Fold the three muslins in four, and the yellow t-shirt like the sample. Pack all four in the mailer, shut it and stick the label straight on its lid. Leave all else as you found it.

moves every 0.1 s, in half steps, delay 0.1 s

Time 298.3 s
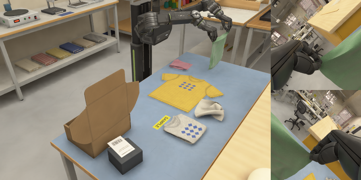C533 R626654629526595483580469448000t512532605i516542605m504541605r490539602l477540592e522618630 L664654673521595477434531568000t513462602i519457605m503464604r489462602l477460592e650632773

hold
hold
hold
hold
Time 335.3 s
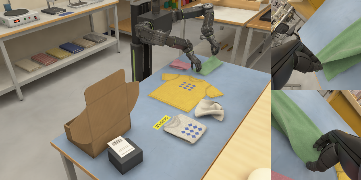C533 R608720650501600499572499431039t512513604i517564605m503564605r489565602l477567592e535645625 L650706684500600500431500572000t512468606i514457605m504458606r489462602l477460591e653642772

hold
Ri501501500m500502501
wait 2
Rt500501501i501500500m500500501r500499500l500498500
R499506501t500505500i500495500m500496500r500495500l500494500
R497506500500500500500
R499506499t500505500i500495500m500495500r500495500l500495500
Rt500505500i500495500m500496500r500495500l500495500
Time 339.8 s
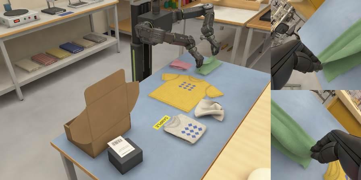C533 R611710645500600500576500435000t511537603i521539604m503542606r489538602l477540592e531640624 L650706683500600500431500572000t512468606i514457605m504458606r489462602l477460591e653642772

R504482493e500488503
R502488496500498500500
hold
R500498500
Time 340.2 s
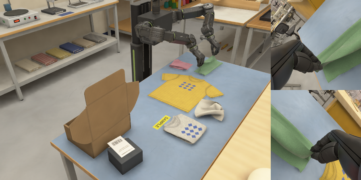C533 R612707644500600500577500437000t511537603i521539604m503543606r489538602l477540592e530638624 L650706683500600500431500572000t512468606i514457605m504458606r489462602l477460591e653642772

hold
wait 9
R499498501
R501494499 L501494499
R504488496499500499500 L504490496
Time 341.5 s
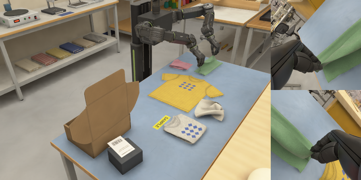C533 R613707644500600500578500437000t511537603i521539604m503543606r489538602l477540592e530638624 L650706683500600500431500572000t512468606i514457605m504458606r489462602l477460591e653642772

R509482492 L512484492499500499500
R512478486499500496500 L515482489497500497500
R516474482499500496500 L519478485496500496500
R518472481496500496500 L520476484
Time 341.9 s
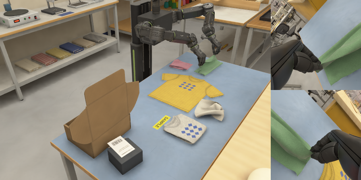C533 R614704642501600499578499437000t511537603i521539604m503543606r489538602l477540592e530637625 L652704682501600499431501572000t512468606i514457605m504458606r489462602l477460591e652641771

R519472479496500496500 L522476482496500496500
R521472478496500496500 L523478481496500496500
R522474477496500496500 L525480480496500496500
R522476477496500496500e508490506 L526482478496500496500
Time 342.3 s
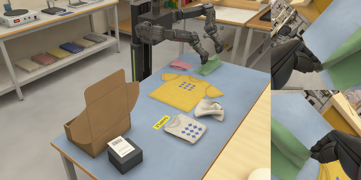C533 R618700638504600498578496437000t511537603i521539604m503543606r489538602l477540592e530636625 L656700679503600497431504572000t512468606i514457605m504458606r489462602l477460591e652640770

R522478477496500496500 L526484478
R523480475 L528486477496500498500
R523480475497500497500 L528486477496500498500e498498480
R525482474499500496500 L530488477497498497500e496494479
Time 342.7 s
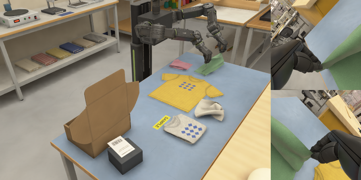C533 R622696634505600496578493437000t511537603i521539604m503543606r489538602l477540592e532634626 L661697675505600496431506572000t512468606i514457605m504458606r489462602l477460591e652640768

R525484474 L530488477497498497500
R524486472497500497500 L529490475497500497500
R521488475 L526492478497500497500
R519490479497500497500 L525494480497500497500
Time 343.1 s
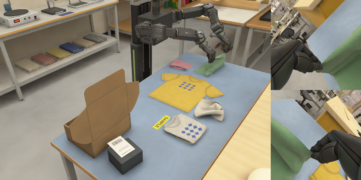C533 R627693628507600495577491437000t511537603i521539604m503543606r489538602l477540592e534634627 L667695670506600494430508571000t513468606i514457605m504458606r489462602l477460591e651640764

R518492484 L520496484
R512494486 L516496488
R506496492 L509498495499500499500
hold
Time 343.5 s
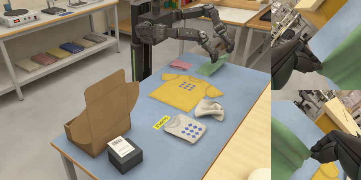C533 R631692625508599494577490437000t511537603i521539604m503543606r489538602l477540592e536635627 L671695666507600493431510571000t513468606i514457605m504458606r489462602l477460591e651640761

hold
hold
hold
hold
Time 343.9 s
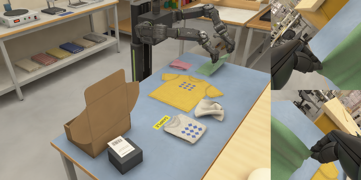C533 R631691624508599494577490437000t511537603i521539604m503543606r489538602l477540592e536635627 L672695666507599492431510571000t513468606i514457605m504458606r489462602l477460591e651640761

hold
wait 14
R494500503 L494502505
R490504507 L488506508
R484508512501500501500 L483512514501500501500
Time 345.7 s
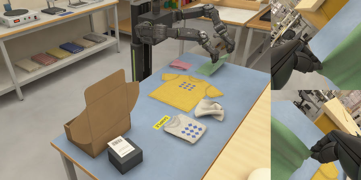C533 R631692624508599494577490437000t511537603i521539604m503543606r489538602l477540592e536635627 L672695666507599492431510571000t513468606i514457605m504458606r489462602l477460591e651641761

R480512516 L481516518
R477518519 L478520521503500500500
R475522520503500503500e496500498 L477522522504500502500
R474526522 L475522520
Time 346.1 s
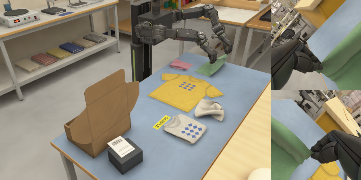C533 R628694627508600494577490437000t511537603i521539605m503543606r489538602l477540592e534636626 L668698668507600493431509571000t513468606i514457605m504458606r489462602l477460591e652642763

R474526522 L477524519e501502507
R474528522500500503500 L480524519501500501500
R474528522501500504500 L481522518
R474528522 L478522518503500503500
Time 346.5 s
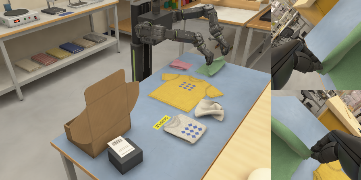C533 R624698630507600495577492437000t511537603i521539605m503543606r489538602l477540592e532636626 L665702671506600495431508571000t513468606i514457605m504458606r489462602l477460591e652642765

R475528520 L478522518
R475530520501500501500 L478522518503500503500
R475528523503500503500 L480524519
R474528522 L480524519503500503500
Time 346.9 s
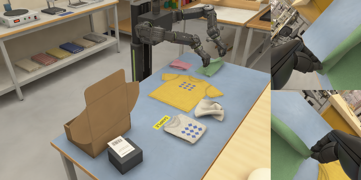C533 R619704634505600496577494437000t511537603i521539605m503543606r489538602l477540592e531638625 L661706675504600496430506572000t513468606i514457605m504458606r489462602l477460591e652644767

R474526522503500503500 L480524519
R474528522503500503500 L478522518503500503500
R474528522503500503500 L477522519503500503500
R474528522504500504500e503506500 L478522521504500504500
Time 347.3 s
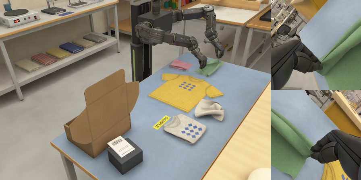C533 R616709638503600497577496437000t511537603i521539605m503543606r489538602l477540592e530641624 L658710678503600497430504572000t513468606i514457605m504458606r489462602l477460591e653646768

R474526522 L478522521
R477524522503500503500 L480520519503500503500
R477522519 L481518518
R480518516 L483514514
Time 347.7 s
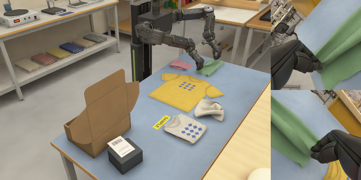C533 R611714642501600499578498437000t511537603i521539605m503543606r489538602l477540592e530642623 L653715682501600499430501572000t513468606i514457605m504458606r489462602l477460591e653648770

R484512512501500501500 L487510509
L493504507
R496502504
hold
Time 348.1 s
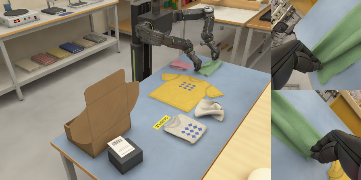C533 R608717644500600500577500437000t511537603i521539605m503543606r489538602l477540592e529644623 L651717683500600499430501572000t513468606i514457605m504458606r489462602l477460591e653649770

L499500501
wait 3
L499498501
hold
hold
R494498503497500497500 L497498503
R493500504495498494500 L496498504
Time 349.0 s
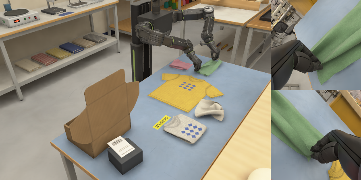C533 R608717644500600500577500437000t511537603i521539605m503543606r489538602l477540592e529644623 L651717684500600500430501572000t513468606i514457605m504458606r489462602l477460591e653649771

R490500507492498491500 L494498505
R487500509489498488500 L493498507
R484500512489498485500 L491498508503500500500
R483500514488496484500 L490500510e500494500
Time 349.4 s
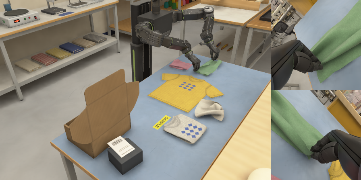C533 R606717645506600495578492438000t511537603i521539605m503543606r489538602l477540592e528645622 L650717684500600499430501572000t513468606i514457605m504458606r489462602l477460591e653649771

R483502511488496484500 L488500508e500492500
R484502509489496485500 L490498507500502500500
R487502509491498487500 L493498507
R490500507492498491500 L496498507
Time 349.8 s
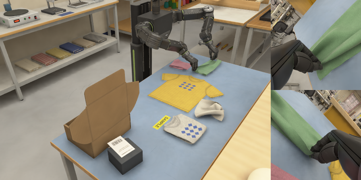C533 R604718647516598488578480441000t511537603i521539605m503543606r489538602l477540592e526648622 L648717686500600500431500572000t513468606i514457605m504458606r489462602l477460591e653648771

R493500507 L497500506
R496498504497500497500
hold
hold
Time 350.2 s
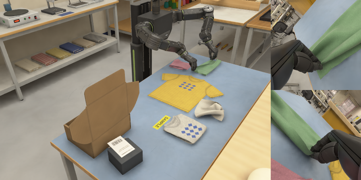C533 R603718648519597485577476442000t511537603i521539605m503543606r489538602l477540592e525650621 L648717686500600500431500572000t513468606i514457605m504458606r489462602l477460591e653648772

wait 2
Lt501482493i502509497m500502498r500496501l499497501
Lt500497498i503498500m499491501r499487502l498488502
Lt499512499i502483501m499483500r499478502l500480501
Lt499516499i502481500m500485500r500482499l501481500
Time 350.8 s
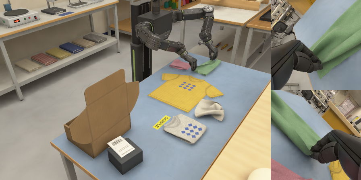C533 R603718648519597485577475442000t511537603i521539605m503543606r489538602l477540592e525650621 L648717686500600500431500572000t514468606i516456606m504456605r489457603l475456592e653648772

Lm500488499r501489499l501490499
Lr501495499l501494499
Li500498499
hold
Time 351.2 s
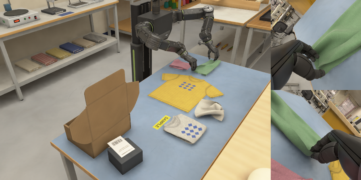C533 R603718648519597485577476442000t511537603i521539604m503543606r489538602l477540592e525650621 L648717686500600500431500572032t513483605i518438606m503439605r489438603l476437592e653648772

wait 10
L499494499
L499488499
L501482499
L501478499500498500500
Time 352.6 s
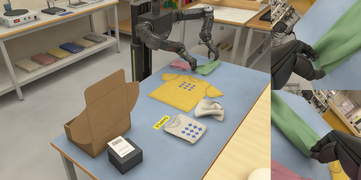C533 R603718648519597485577476442000t511537603i521539604m503543606r489538602l477540592e525650621 L648717686500600500431500572033t513484605i518438605m503438605r489438603l477436592e653648772

L503474497
L501474499
L501478499
L501484499
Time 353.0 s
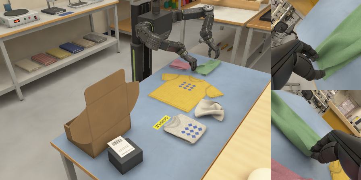C533 R603718648519597485577476442000t511537603i521539604m503543606r489538602l477540592e525650621 L649713685500600501430500572033t513484605i518438605m503438605r489438603l477436592e653646772

L500490500
hold
hold
hold
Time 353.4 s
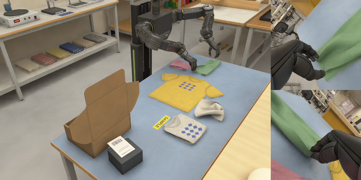C533 R603718648519597485577476442000t511537603i521539604m503543606r489538602l477540592e525650621 L649711685500600501430500572033t513484605i518438605m503438605r489438603l477436592e653645772

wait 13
L500502500t500503500i500497500m500497500r500497499l500497500
L499506499
L499510499
L499512499r500499500
L500516497
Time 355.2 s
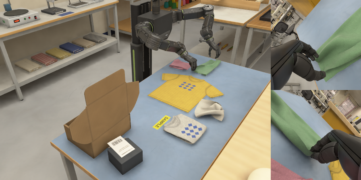C533 R603718648519597485577476442000t511537603i521539604m503543606r489538602l477540592e525650621 L649712685500600501430500572038t513486605i518435605m503435605r489435602l477433592e653646772

L500518497
L500520497
L500518497497500500500
L500518497
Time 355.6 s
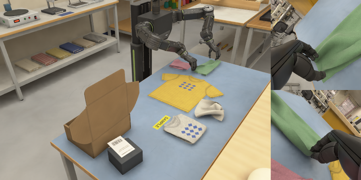C533 R603718648519597485577476442000t511537603i521539604m503543606r489538602l477540592e525650621 L649715684500600501430500572039t513486605i518435605m503435605r489435602l477433592e653647771

L500516497e500504492
L500512497
L499508499
hold
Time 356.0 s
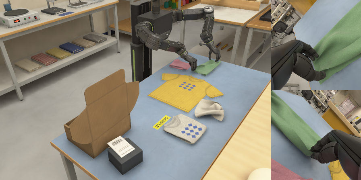C533 R603718648519597485577476442000t511537603i521539604m503543606r489538602l477540592e525649621 L650718683500600500430500572039t513486605i518435605m503435605r489435602l477433592e653649770

L499502501
hold
hold
hold
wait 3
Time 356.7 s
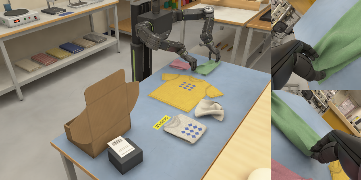C533 R603718648519597485577476442000t511537603i521539604m503543606r489538602l477540592e525649621 L650719683500600500430500572039t513486605i518435605m503435605r489435602l477433592e653649769

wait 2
Lt500495500i500503500m500504500r500504500l500504500
Lt500494500i500504500m500505500r500505500l500505500
Lt500494500i500504500m500505500r500505500
Lt500495500i500504500m500505500r500505500l500505500
Lt500495500i500504500m500505500r500504500l500505500
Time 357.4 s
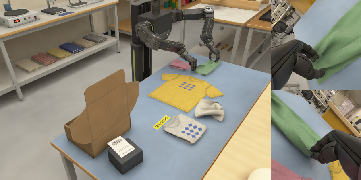C533 R603718648519597485577476442000t511537603i521539604m503543606r489538602l477540592e525649621 L650719683500600500430500572028t513481605i518439605m503440605r489440602l476438592e653649769

Lt500495500i500504500m500505500r500504500l500505500
Lt500495500i500504500m500505500r500504500l501505500
Lt500495500i500504500m500505500r500504500l501506500
Lt500495500i500504500m500505500r500504500l500505500
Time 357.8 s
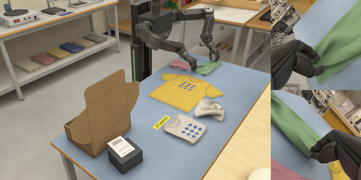C533 R603718648519597485577476442000t511537603i521539604m503543606r489538602l477540592e525649621 L650719683500600500430500572017t513475605i518444605m503447605r489445602l477444592e653649769

Lt500495500i500504500m500505500r500504500l500505500
Lt500494500i500504500m500505500r500504500l500505500
Lt500494500i500504500m500505500r500505500l500506500
Lt500494500i500505500m500505500r500505500l500506500
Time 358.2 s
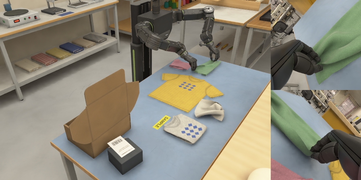C533 R603718648519597485577476442000t511537603i521539604m503543606r489538602l477540592e525649621 L650719683500600500430500572005t513469605i517449605m503453605r489450602l477451592e653649769

Lt500494500i500505500m500505500r500505500l500506500
Lt500493499i500505500m500505500r500505500l500506500
Li500506500m500506500r500505500
Li500507499m500506499r500505500
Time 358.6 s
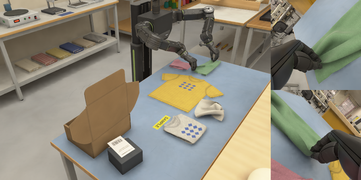C533 R603718648519597485577476442000t511537603i521539604m503543606r489538602l477540592e525649621 L650719683500600500430500572000t513465606i518453606m503457606r489456602l476458592e653649769

Li500508498r500505500
Lt500489497i499506498m501504498
Lt501481494i499509497m501506497
Lt503474490i498512495m501508495
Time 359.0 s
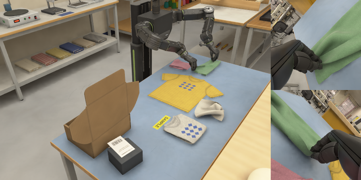C533 R603718648519597485577476442000t511537603i521539604m503543606r489538602l477540592e525649621 L650719683500600500430500572000t512466606i518455606m503459607r489462602l476460592e653649769

Lt503474490i498513495
hold
hold
hold
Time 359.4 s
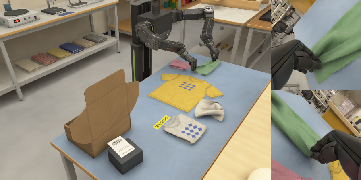C533 R603718648519597485577476442000t511537603i521539604m503543606r489538602l477540592e525649621 L650719683500600500430500572000t510464605i515454606m502460606r489462602l476460592e653649769

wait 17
R503496497503500503500 L500496500
R506494495505500506500 L500492500
R510488490505500509500 L501488499
R513482488505500509500 L501484499501502499500
R516478488507498507500e505472506 L504480499
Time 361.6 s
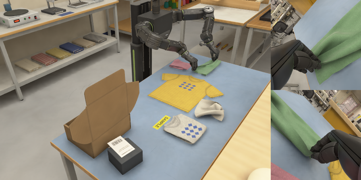C533 R604717647516598487578479441000t511537603i521539604m503543606r489538602l477540592e525648621 L650718683500600500430500572000t510464605i515454606m502460606r489462602l476460592e653649769

R517476486507500507500e505470506 L504478496
R517474486505500506500 L506476495499500499500
R519472485504500507500 L506474495
R519472485503500506500 L507472496497500497500
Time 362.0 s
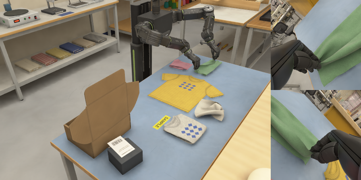C533 R607714645512599491579485441000t511538603i521539604m503543606r489538602l477540592e526643622 L651715682500600500431500572000t511464605i515454606m502460606r489462602l476460592e653647770

R517472486504500504500 L507474496
R517472486504500504500 L507476496
R515474486504500504500 L507476493499500499500
R515474486 L507476493
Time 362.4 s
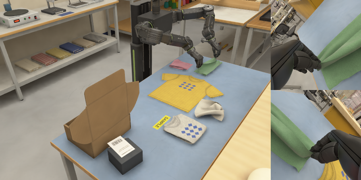C533 R611708642508599494580490440000t511538603i521539604m503543606r489538602l477540592e527640623 L653710681502600499431502572000t511464605i515454606m502460606r489462602l476460592e653645770

R513476488503500503500 L506476495
R512480492 L504480496499500499500e497484497
R509486495 L503486497e499490499
R504490496 L501492499e499494496
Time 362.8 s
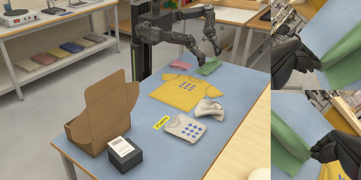C533 R613705640506600496580493440000t511538603i521539604m503543606r489538602l477540592e527637624 L654706680502600498431503572000t511464605i515454606m502460606r489462602l476460592e653643770

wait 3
R499500501
hold
L499498501
hold
